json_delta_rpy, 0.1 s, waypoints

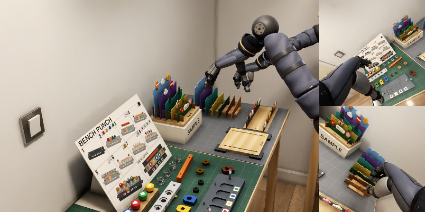R 540 -195 152, 17 1 -99, 98 6 17, 19, tips 15 29 125, 21 62 126, 4 64 125, -12 65 122, -28 66 109. L 404 459 432, 0 0 -100, -100 0 0, 96, tips 15 12 123, 21 -106 124, 4 -106 125, -13 -107 122, -28 -104 102. Base. Camera 50 1599 929, 42 -80 -43, -89 -45 -4

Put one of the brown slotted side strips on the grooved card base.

{"right": {"position": {"x": 5.1, "y": -0.7, "z": -21.8}, "rotation": {"roll": 0.0, "pitch": -0.7, "yaw": 0.8}, "grip": 0.12, "thumb": {"thumb_x": 0.0, "thumb_y": 5.5, "thumb_z": -1.5}, "index": {"index_x": 0.0, "index_y": -4.4, "index_z": -1.4}, "middle": {"middle_x": 0.0, "middle_y": -2.9, "middle_z": 0.1}, "ring": {"ring_x": 0.0, "ring_y": -3.9, "ring_z": 0.0}, "little": {"little_x": 0.0, "little_y": -2.4, "little_z": 0.0}}, "left": {"position": {"x": -0.2, "y": 0.1, "z": 0.1}}}
